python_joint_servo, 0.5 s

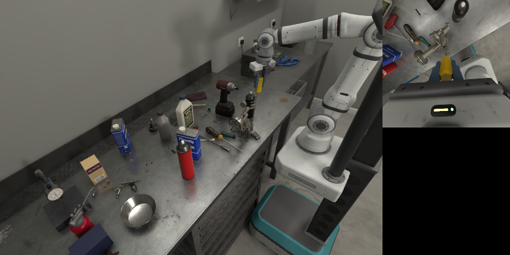R joints -12 -16 120 0 73 -140, 360 66 314, 4 1 -100, -46 -89 -3, 25. Torso joints 526. Base. Camera -59 950 853, 56 -53 -64, -74 -67 -10
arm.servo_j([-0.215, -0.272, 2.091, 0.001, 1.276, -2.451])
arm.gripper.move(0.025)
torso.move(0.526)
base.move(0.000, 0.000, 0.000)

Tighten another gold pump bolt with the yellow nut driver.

arm.servo_j([-0.210, -0.276, 2.100, 0.006, 1.267, -2.458])
arm.gripper.move(0.015)
